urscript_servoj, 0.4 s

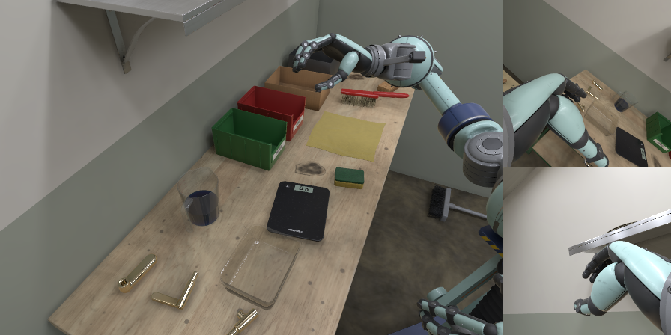R joints 68 104 -28 136 44 -45 111, 448 -373 526, 88 36 -30, 46 -58 67, 39, tips 15 19 124, 21 73 126, 4 73 125, -12 73 122. L joints 82 48 -42 138 82 -73 113, 390 33 375, -9 -85 -52, -99 2 14, 96, tips 15 12 123, 21 -106 124, 4 -106 125, -13 -107 122. Torso joints 426. Camera 729 169 835, -20 -71 -67, -95 30 -3
servoj([1.1939, 1.8222, -0.4827, 2.3717, 0.7733, -0.7837, 1.9383]) # right
rq_move(152) # right
set_thumb([0.015, 0.019, 0.124]) # right
set_index([0.021, 0.073, 0.126]) # right
set_middle([0.004, 0.073, 0.125]) # right
set_ring([-0.012, 0.073, 0.122]) # right
servoj([1.4357, 0.8442, -0.7344, 2.4020, 1.4293, -1.2707, 1.9808]) # left
rq_move(0) # left
set_thumb([0.015, 0.012, 0.123]) # left
set_index([0.021, -0.106, 0.124]) # left
set_middle([0.004, -0.106, 0.125]) # left
set_ring([-0.013, -0.107, 0.122]) # left
set_torso([0.426])

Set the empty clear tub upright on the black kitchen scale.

servoj([1.2037, 1.7352, -0.5814, 2.3096, 0.4790, -0.5055, 1.9436]) # right
rq_move(167) # right
set_thumb([0.015, 0.022, 0.124]) # right
set_index([0.021, 0.072, 0.125]) # right
set_middle([0.004, 0.072, 0.125]) # right
set_ring([-0.012, 0.072, 0.122]) # right
